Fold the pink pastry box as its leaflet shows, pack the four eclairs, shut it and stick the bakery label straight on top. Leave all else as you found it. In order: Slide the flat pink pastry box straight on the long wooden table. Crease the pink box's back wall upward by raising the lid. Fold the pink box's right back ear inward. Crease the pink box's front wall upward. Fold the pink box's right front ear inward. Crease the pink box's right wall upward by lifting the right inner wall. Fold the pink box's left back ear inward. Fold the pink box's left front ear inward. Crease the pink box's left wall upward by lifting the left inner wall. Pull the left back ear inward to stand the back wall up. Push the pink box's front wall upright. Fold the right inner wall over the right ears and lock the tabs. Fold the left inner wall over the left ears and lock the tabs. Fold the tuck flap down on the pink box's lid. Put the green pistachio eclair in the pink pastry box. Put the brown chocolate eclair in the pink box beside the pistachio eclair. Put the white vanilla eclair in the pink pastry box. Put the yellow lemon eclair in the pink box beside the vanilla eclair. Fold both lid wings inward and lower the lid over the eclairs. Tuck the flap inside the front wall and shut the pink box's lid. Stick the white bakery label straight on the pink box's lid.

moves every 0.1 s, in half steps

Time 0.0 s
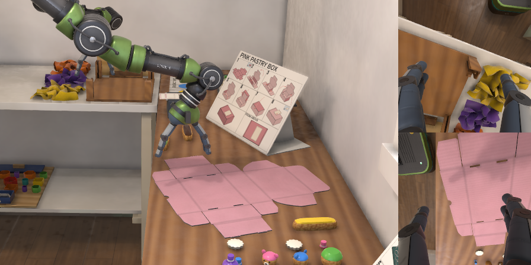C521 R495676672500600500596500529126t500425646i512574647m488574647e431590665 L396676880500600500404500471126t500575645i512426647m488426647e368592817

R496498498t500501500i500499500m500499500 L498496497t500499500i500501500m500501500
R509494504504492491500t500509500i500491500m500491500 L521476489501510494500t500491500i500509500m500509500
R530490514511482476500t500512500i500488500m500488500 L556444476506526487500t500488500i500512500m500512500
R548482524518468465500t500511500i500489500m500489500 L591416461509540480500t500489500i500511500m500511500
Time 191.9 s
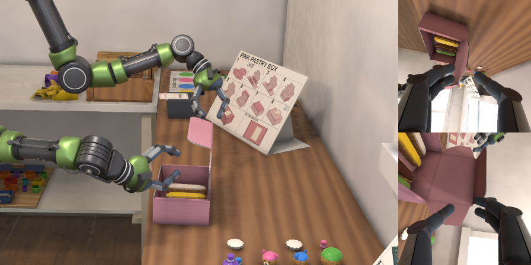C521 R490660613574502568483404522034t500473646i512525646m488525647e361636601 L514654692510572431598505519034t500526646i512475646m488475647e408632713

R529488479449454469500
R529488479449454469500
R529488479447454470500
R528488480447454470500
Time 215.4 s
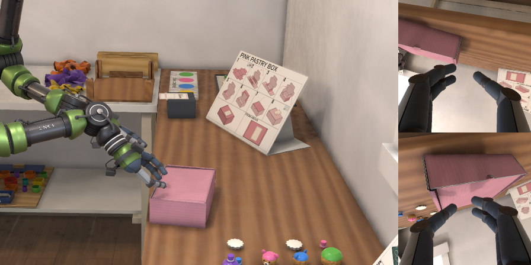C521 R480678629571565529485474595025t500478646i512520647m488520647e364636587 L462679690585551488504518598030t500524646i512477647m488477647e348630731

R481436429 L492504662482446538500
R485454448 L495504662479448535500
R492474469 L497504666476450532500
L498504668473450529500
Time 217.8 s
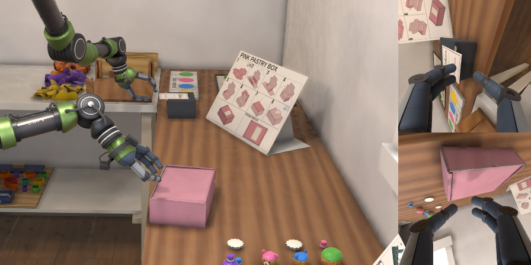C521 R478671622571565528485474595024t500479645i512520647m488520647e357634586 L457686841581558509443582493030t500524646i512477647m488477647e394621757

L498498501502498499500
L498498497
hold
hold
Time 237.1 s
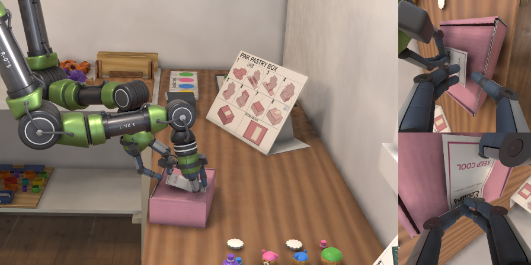C521 R507686636526582551499447585000t500499643i512507646m488504647e409633603 L481679642565576492425565510021t500521645i512483646m488483646e391636696

L446468508497500476500t500506500i500491500m500491500
L438460511497500476500t500503500i500494500m500494500
R494528502 L434452526498500478500t500510500i500487500m500487500
L435450547499500484500t500504500i500495500m500495500
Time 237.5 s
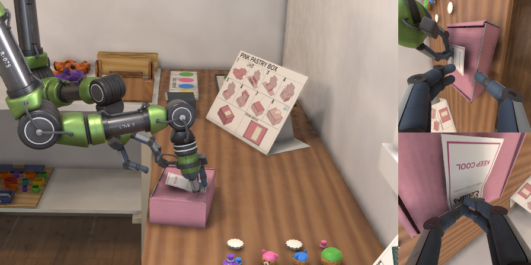C521 R507686636526582551499447585000t500499643i512507646m488504647e409633603 L471673645574567490434574509038t500528645i512473647m488473646e380637704

L446452575500500493500t500511500i500489500m500489500
L461458591499500503500t500510500i500490500m500490500
L479472575
L491486546
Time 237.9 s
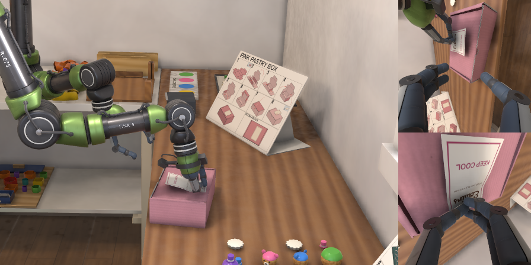C521 R507686636526582551499447585000t500499643i512507646m488504647e409633603 L465666657574566490434575508058t500538645i512463647m488463647e370637712

R496530500 L499496517
hold
hold
hold
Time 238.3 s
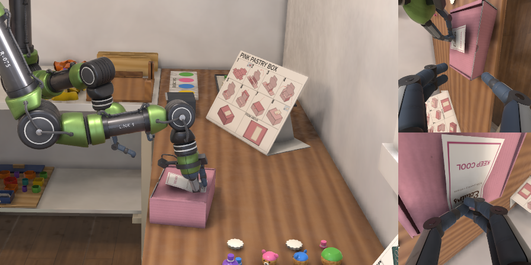C521 R507686636526582551499447585000t500499643i512507646m488504647e409633603 L464666658574567490434575508060t500539645i512462646m488462646e369637713

hold
hold
L507502500
L509504499
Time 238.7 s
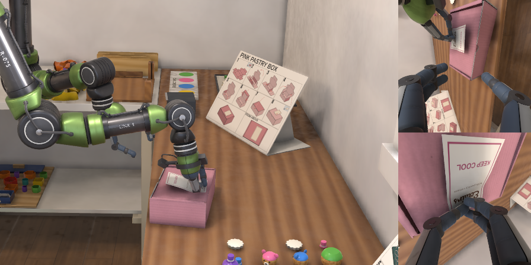C521 R507686636526582551499447585000t500499643i512507646m488504647e409633603 L465666658574567490434575508060t500539645i512462646m488462646e369637713

hold
hold
hold
R496526500
R496514500
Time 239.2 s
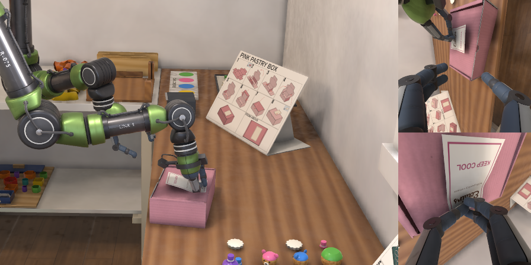C521 R507686636526582551499447585000t500499643i512507646m488504647e409633603 L465666658574567490434575508060t500539645i512462646m488462646e369637712

R489498502
R461488506497498502500
R425482510
R394488513
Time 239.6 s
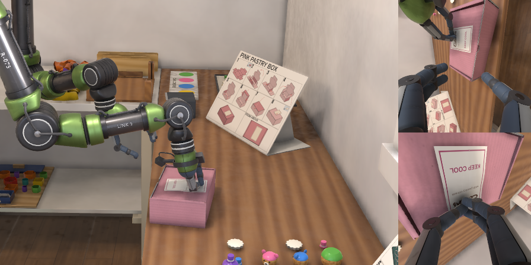C521 R503685637525583551499448585000t500497644i512503647m488503646e405634603 L466667658574567490434574508060t500539645i512462646m488462646e369637712

R384500512499500498500t500501500i500498499m500498499
R411514509
R448520505
R482520502t500502499i500497498
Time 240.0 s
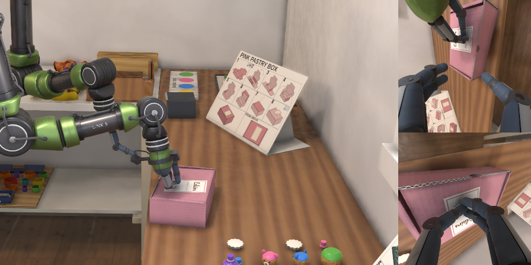C521 R488685638526583550499449586000t500496645i512504647m488503646e392637600 L465666658574567490434575508060t500539645i512462646m488462646e369637712

R496516500t500503499m500497499
Rt500504498i500494498m500495498
R497514502t500503499i500494498
Rt500502499m500495498
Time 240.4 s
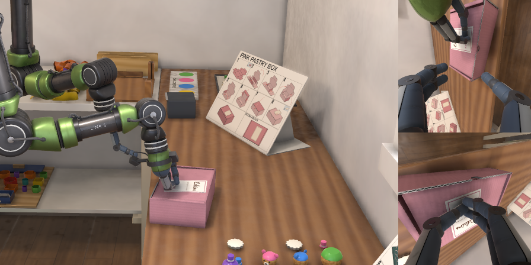C521 R488686638526582551499448585000t500498644i512505646m488504647e391637600 L466667658574567490434574508060t500539645i512462646m488462646e369637712

hold
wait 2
R497510499
R498508501
R509506499
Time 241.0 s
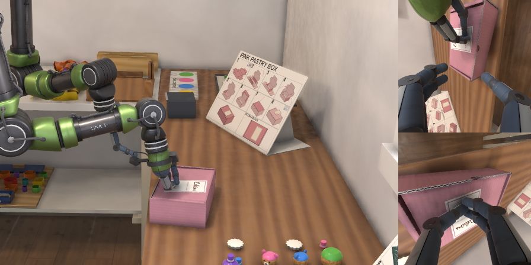C521 R488686638525582551499448585000t500498644i512504646m488504647e391637600 L466667658574567490434574508060t500539645i512462646m488462646e369637712

R522506498
R538504497
R549504495
R555504493
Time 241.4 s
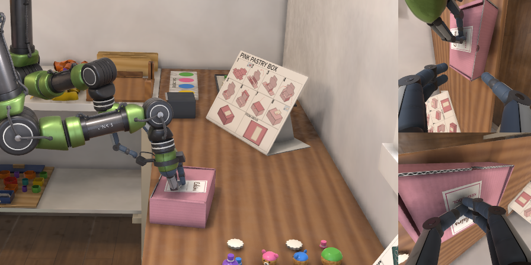C521 R493686638525582551499448585000t500498644i512505646m488503647e396636601 L465667658574567490434574508060t500539645i512462646m488462646e369637712

R554504492
R554504492
R554504492
R555504493
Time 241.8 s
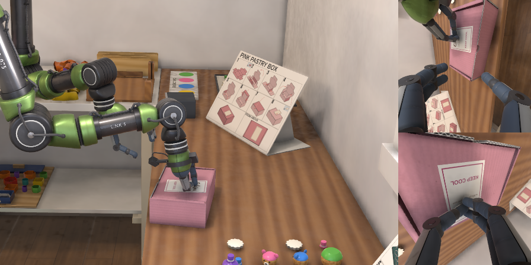C521 R502686637525582551499448585000t500498644i512505646m488503647e403634602 L465667658574567490434574508060t500539645i512462646m488462646e369637712

R555504493
R551504494
R545504493
R532506494
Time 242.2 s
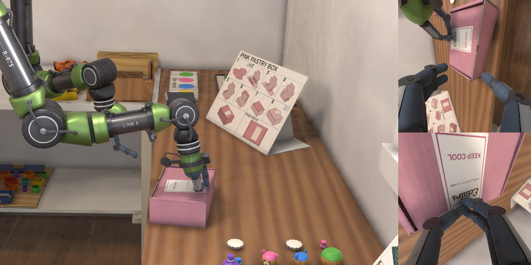C521 R509685636525583551499448585000t500498644i512505646m488503647e411632604 L466667658574567490434574508060t500539645i512462646m488462646e369637712

hold
hold
hold
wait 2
R499488498t500499500i500498499m500499499
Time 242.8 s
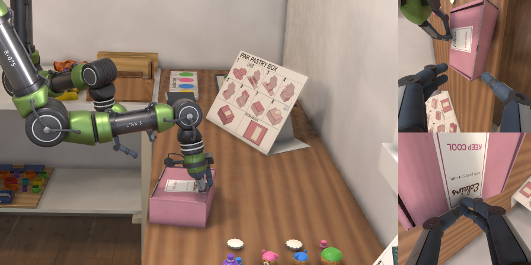C521 R511685636525582551499448585000t500498644i512505647m488503647e413631604 L466667658574567490434574508060t500539645i512462646m488462646e369637712

R496470498499500498500t500485502i500512501m500513501
R488444493499500491500t500471503i500528501m500523501
R476428485498500482500t500468501i500533500m500528500
R458424472497500476500t500477500m500520500
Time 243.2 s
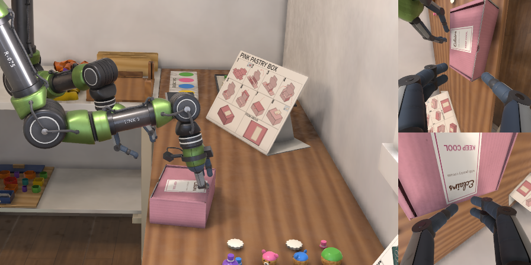C521 R510679635528582550497449586031t500474647i512525648m488521647e410633603 L466667658574567490434574508060t500539645i512462646m488462646e369637712

R445428462497500476500t500487499i500513499m500517499
R435440451498500478500
R429452445499500479500t500497500
R426460443497500481500
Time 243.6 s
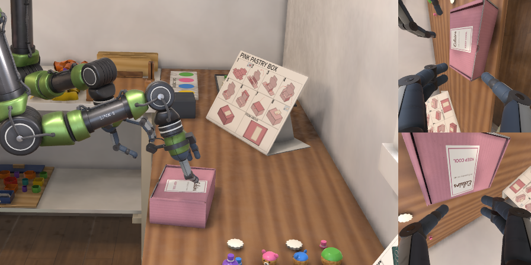C521 R501669628538578549490451587058t500462646i512538647m488537647e396636600 L465667658574567490434574508060t500539645i512462646m488462646e369637713

R427464445498500482500
R444472460
hold
hold
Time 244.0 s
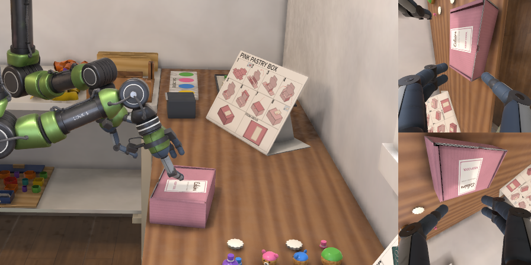C521 R492664620544576548487453587059t500461646i512538647m488538646e383638597 L465667658574567490434574508060t500539645i512462646m488462646e369637712

hold
hold
hold
hold
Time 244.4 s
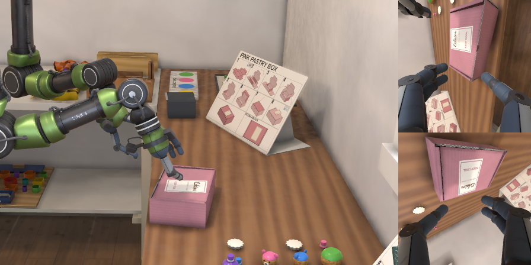C521 R492664620544576548487453587059t500461646i512538647m488538646e383638597 L466667658574567490434574508060t500539645i512462646m488462646e369637712

hold
hold
hold
hold
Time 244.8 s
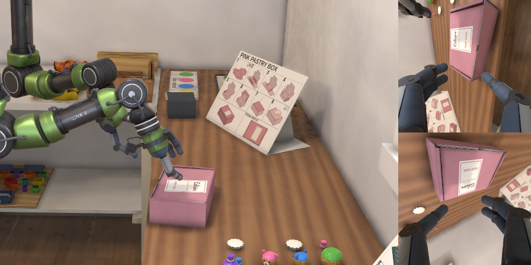C521 R491664620544576548487453587059t500461646i512538647m488538646e383638597 L466667658574567490434574508060t500539645i512462646m488462646e369637712

hold
hold
hold
hold
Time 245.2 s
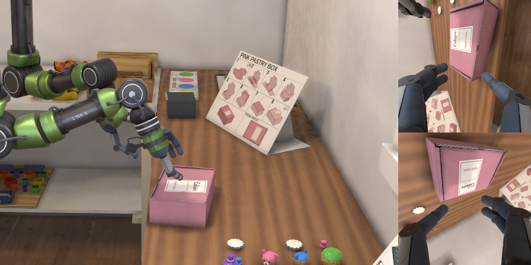C521 R492664620544576548487453587059t500461646i512538647m488538646e383638597 L466667658574567490434574508060t500539645i512462646m488462646e369637712

hold
hold
hold
hold
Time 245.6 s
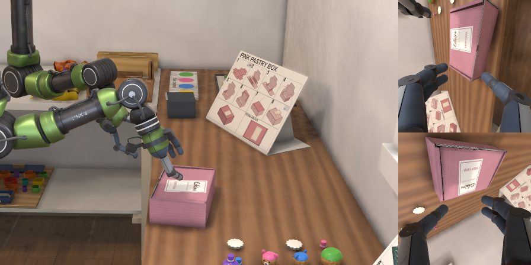C521 R492664620544576548487453587059t500461646i512538647m488538646e383638597 L466667658574567490434574508060t500539645i512462646m488462646e369637712

done
